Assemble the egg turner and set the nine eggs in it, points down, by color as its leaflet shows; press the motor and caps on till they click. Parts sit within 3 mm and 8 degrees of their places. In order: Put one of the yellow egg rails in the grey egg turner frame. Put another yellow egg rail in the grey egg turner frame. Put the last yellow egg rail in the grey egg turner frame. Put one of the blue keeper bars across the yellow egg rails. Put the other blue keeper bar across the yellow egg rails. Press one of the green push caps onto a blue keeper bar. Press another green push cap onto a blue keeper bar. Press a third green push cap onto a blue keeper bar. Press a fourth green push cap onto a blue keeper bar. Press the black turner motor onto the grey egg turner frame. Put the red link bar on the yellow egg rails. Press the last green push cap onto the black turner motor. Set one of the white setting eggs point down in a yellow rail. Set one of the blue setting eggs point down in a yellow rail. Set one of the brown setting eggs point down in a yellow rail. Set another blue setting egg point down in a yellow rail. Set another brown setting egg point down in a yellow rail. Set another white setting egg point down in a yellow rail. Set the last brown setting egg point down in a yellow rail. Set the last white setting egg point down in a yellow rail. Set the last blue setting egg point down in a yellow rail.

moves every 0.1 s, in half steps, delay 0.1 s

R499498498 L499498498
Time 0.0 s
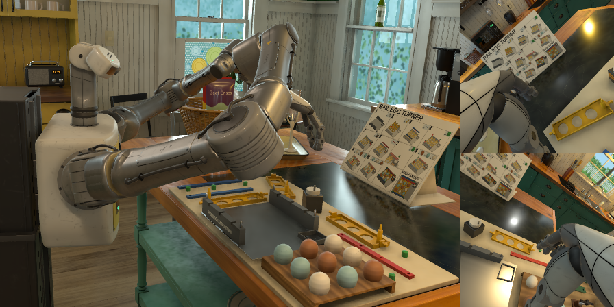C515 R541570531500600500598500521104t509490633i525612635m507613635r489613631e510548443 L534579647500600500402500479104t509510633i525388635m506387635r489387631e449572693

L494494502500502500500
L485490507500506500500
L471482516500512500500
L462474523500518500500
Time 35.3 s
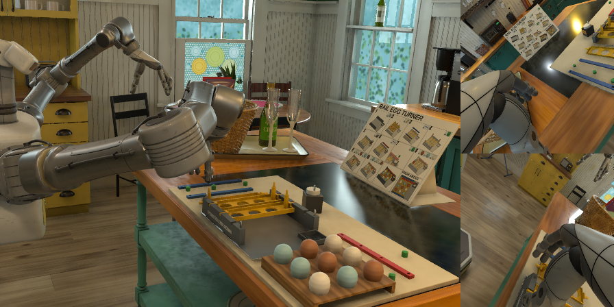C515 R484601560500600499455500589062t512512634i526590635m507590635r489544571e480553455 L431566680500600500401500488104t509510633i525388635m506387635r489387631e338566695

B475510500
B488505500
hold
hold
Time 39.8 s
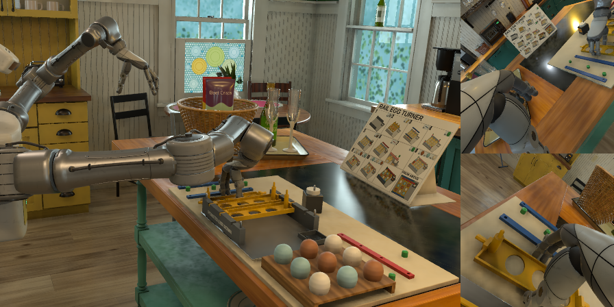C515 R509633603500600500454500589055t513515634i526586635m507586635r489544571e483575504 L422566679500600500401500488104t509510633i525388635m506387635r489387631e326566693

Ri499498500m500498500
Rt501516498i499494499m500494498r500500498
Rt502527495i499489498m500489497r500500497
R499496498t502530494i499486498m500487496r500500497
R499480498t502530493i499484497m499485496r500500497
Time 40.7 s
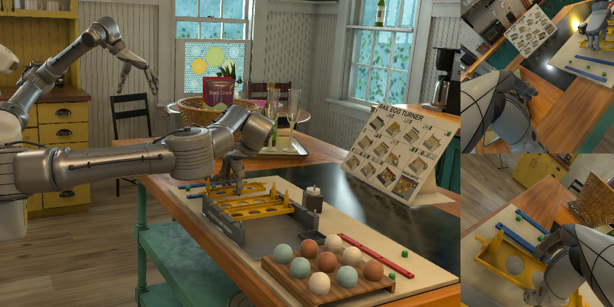C515 R509622602500600500454500589050t513517634i526583635m507584635r489544565e483572504 L422566679500600500401500488104t509510633i525388635m506387635r489387631e326566693

R501398492500510500500t502529493r500501497e489450499
R504420483501522502500t502529493r500501497e492456484
R509446477501532502500t502529493
R512472474500536500500t502529493r500501498
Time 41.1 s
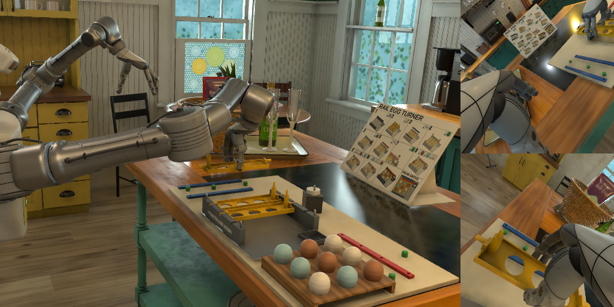C515 R509604600500600500465500594050t513517634i526583635m507584635r489545561e480560502 L422566679500600500401500488104t509510633i525388635m506387635r489387631e326566693

R512490474500538500500t502529493r500501499
R511496475500538500500t502529493
R510498474500538500500t502529493
R510498474502538499500t502529493e489474465
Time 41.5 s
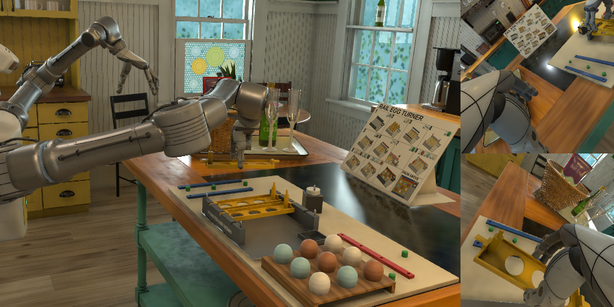C515 R512601595500600500493500600050t513517634i526583635m507584635r489546560e479555493 L422566679500600500401500488104t509510633i525388635m506387635r489387631e326566693

R510498474502538499500t502529493
R510498474500538500500t502529493
R510500474500538500500t502529493
R512500474502538499500t502529493
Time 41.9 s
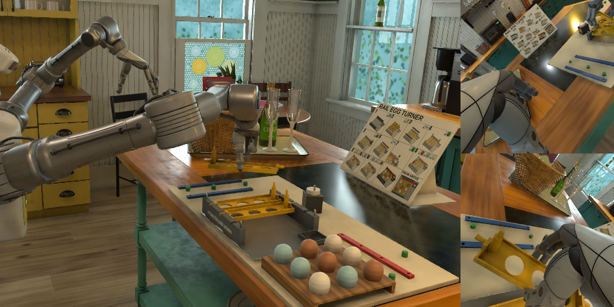C515 R515602590500600500522500598050t513517634i526583635m507584635r489546560e476549485 L422566679500600500401500488104t509510633i525388635m506387635r489387631e326566693

R511498475502538499500t502529493
R510498474500538500500t502529493
R510498474499538498500t502529493e491480492
R510498474499540498500t501529493e491480495
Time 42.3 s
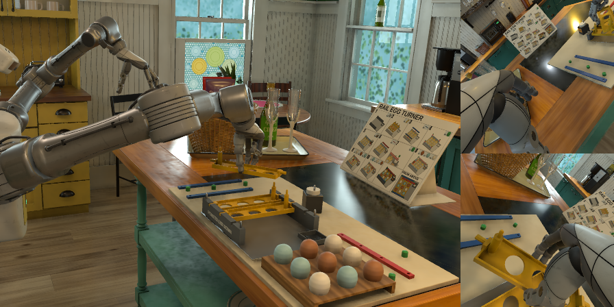C515 R518602585500600500549500587050t513517634i526583635m507584635r489546560e474545480 L422566679500600500401500488104t509510633i525388635m506387635r489387631e326566693

R509498477500538500500t501529493e492486496
R511500475500538500500t501529493
R511500473500538500500t501529493
R510498474500538500500t501529493
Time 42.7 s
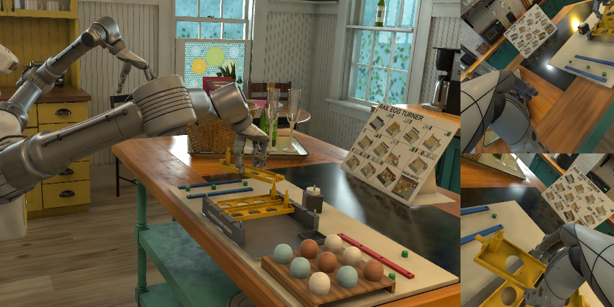C515 R520602580500600500572500569050t513517634i526583635m507584635r489546560e472542478 L422566679500600500401500488104t509510633i525388635m506387635r489387631e326566693

R511498475500538500500t501529493
R511498475500538500500t501529493
R511498475499538498500t501529493
R511500475499538498500t501529493e499490514
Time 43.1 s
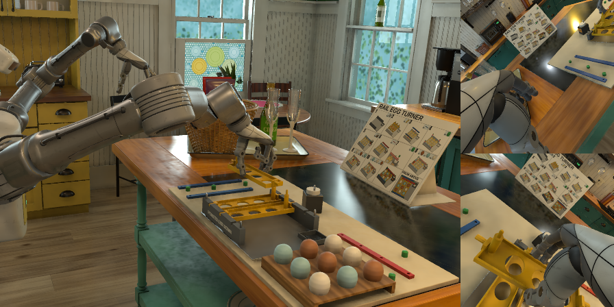C515 R523602575500600500589500546050t513517634i526583635m507584635r489546560e471541477 L422566679500600500401500488104t509510633i525388635m506387635r489387631e326566693

R510500474500538500500t501529493e498490517
R508498475500540500500t501529493e500492518
R510500474500538500500t501529493e501494520
R511500475498538501500t501529493
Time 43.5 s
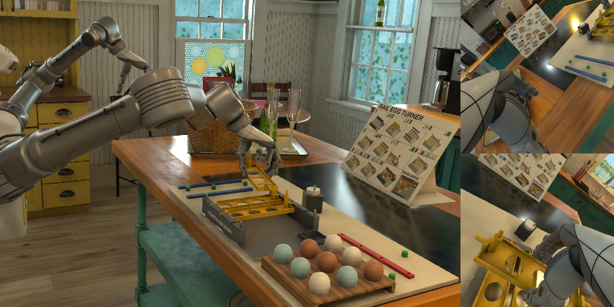C515 R525602570500600501598500518050t513517634i526583635m507584635r489546560e471539479 L422566679500600500401500488104t509510633i525388635m506387635r489387631e326566693

R511498475497538500500t501529493
R511498475499538498500t501529493
R509498477500538500500t501529493
R511498475500538500500t501529493
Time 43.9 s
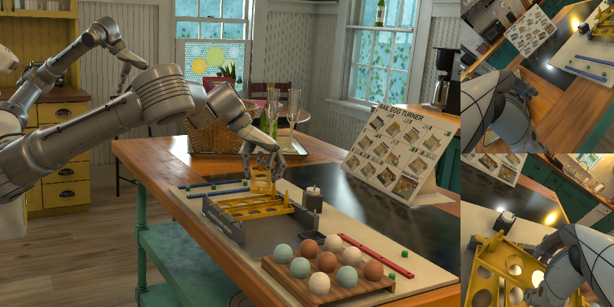C515 R528602565500600500599500489050t513517634i526583635m507584635r489546560e471537483 L422566679500600500401500488104t509510633i525388635m506387635r489387631e326566693

R511498475499538498500t501529493
R510500474498538501500t501529493
R511500475498538501500t501529493e500496531
R511498475500538500500t501529493
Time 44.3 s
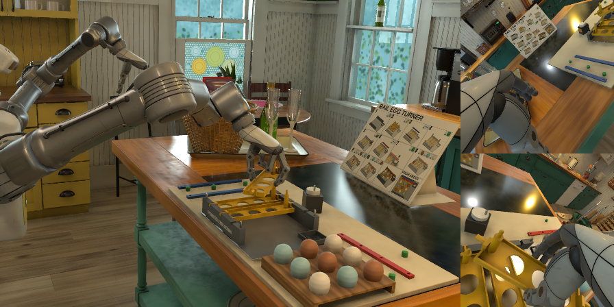C515 R530603560500600500592501461050t513517634i526583635m507584635r489546560e471537487 L422566679500600500401500488104t509510633i525388635m506387635r489387631e326566693

R510498474499538498500t501529493
R510498474499538498500t501529493
R511500475500538500500t501529493
R511500475498538501500t501529493
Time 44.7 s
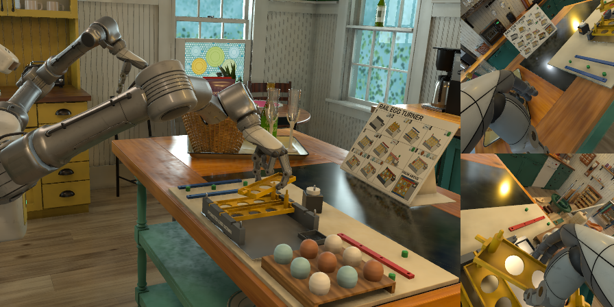C515 R533602555500600500577500436050t513517634i526583635m507584635r489546560e471537491 L422566679500600500401500488104t509510633i525388635m506387635r489387631e326566693

R511500475498538501500t501529493
R511508475500538500500t501529493
R509520477499536498500t500529493m500485496e507514531
R506538479499528498500t500529493e510520525
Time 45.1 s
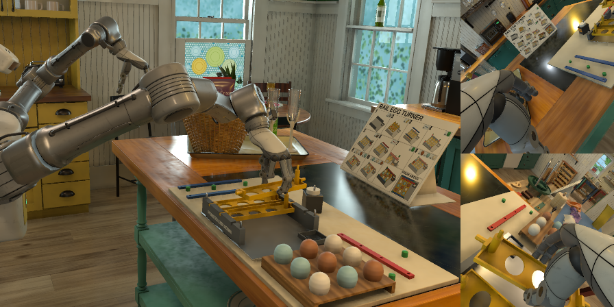C515 R535604550500600501556500417050t513517634i526583635m507584635r489546560e472538496 L422566679500600500401500488104t509510633i525388635m506387635r489387631e326566693

R504554486500518500500t500529493e514528520
R501554492500508500500t500529493
R499540496t500529493
R499520496500500500500t500529493
